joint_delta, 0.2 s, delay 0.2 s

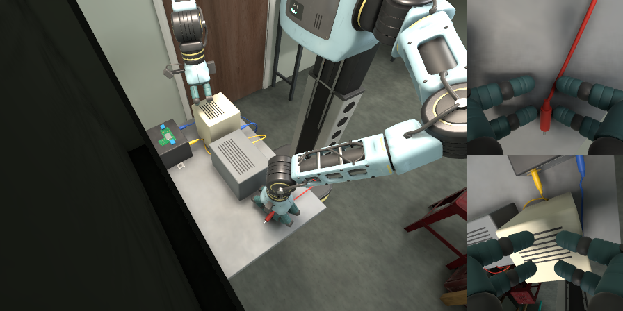R joints 104 24 -112 98 -78 63 -4, 460 -20 174, 4 16 -99, -26 -95 -17, 19, tips 19 -18 109, 19 18 109, -19 17 109, -19 -17 109. L joints 81 64 -118 99 81 -56 -29, 411 330 -7, -3 -1 -100, -38 92 0, 19, tips 19 18 109, 19 -17 109, -19 -16 108, -19 16 108. Torso joints 789. Base. Camera 627 531 662, -25 -54 -81, -88 48 -4

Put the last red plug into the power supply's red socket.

R500498501498501501499499t500500500i500500500m500500500r500500500 L494494499490509503496489t500494500i500505500m500504501r500496501 B500500500
